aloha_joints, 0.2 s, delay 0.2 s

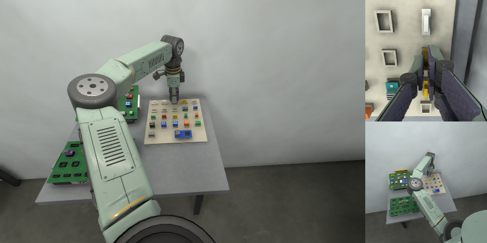R joints -20 103 98 68 75 87 -124, 842 -147 38, 1 0 -100, 98 -21 1, 4. Torso joints 618. Base. Camera 234 -21 528, 67 -18 -72, -26 -96 0
[-0.357, 1.793, 1.710, 1.190, 1.317, 1.523, -2.170, 0.03, 0.618, 0.000, 0.000, 0.000]

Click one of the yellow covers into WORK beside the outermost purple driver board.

[-0.409, 1.850, 1.643, 1.235, 1.288, 1.591, -2.178, 0.00, 0.618, 0.000, 0.000, 0.000]
